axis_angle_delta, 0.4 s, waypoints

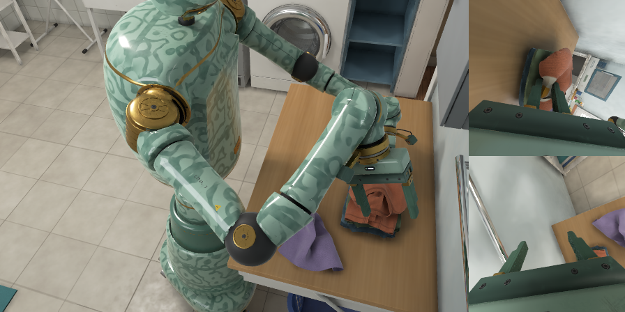R 538 -267 1151, 43 -31 -85, -85 18 -49, 80. L 566 63 864, 5 -84 -54, 4 -54 84, 20. Base. Camera 416 -757 1790, -24 64 -73, 96 28 -6

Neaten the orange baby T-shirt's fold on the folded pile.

right position: 0.0 0.0 0.0
left position: 0.1 -0.5 0.5; rotation: 0.82 -0.55 -0.18 0.2; gripper: 3.3
base: 0.0 0.1 0.0
